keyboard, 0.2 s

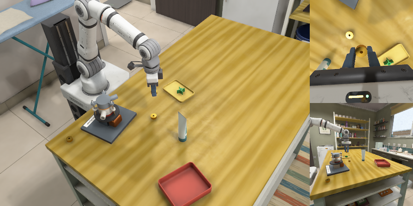R -71 894 989, 0 100 -1, -3 1 100, 28. Camera 1025, -5 70 71, 100 7 0

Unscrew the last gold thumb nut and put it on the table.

> d20 f39 w9 e15 x28
